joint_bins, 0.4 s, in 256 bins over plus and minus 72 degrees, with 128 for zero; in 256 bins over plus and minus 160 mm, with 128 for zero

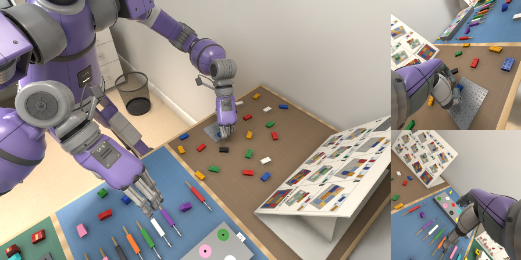R joints 69 62 -34 143 -129 97 -119, 419 -206 226, 0 0 -100, 100 0 0, 96, tips 15 -12 123, 21 106 124, 4 106 125, -13 107 122. L joints 36 47 -24 114 58 -62 -20, 432 179 17, 0 1 -100, -62 78 1, 5, tips 18 -33 106, 18 -62 107, 7 -44 73, -10 -40 66. Torso joints 405. Base. Camera 658 -331 655, -37 55 -75, 85 52 -4

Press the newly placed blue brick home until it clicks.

128 128 128 128 128 128 128 255 128 128 128 128 128 128 128 128 128 128 128 128 159 120 110 96 168 92 42 5 128 127 128 128 131 127 128 128 127 128 128 126 128 128 128 128
